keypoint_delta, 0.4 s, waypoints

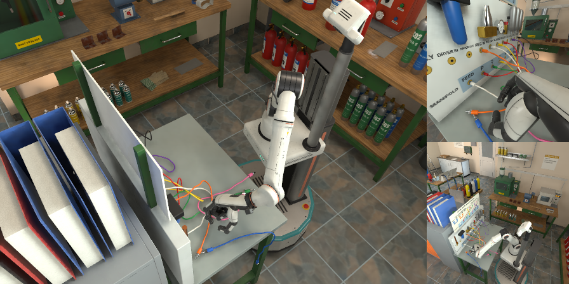R 26 1316 640, -36 83 -43, -78 -1 63, 11, tips 24 43 154, 25 91 157, 9 61 105, -14 57 94, -30 55 84. Base. Camera 1409, 1 77 64, 100 -1 0

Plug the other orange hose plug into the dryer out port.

R494504499508500496500500500t500500500i499500500m500500500r500500499l500500500 B500500500
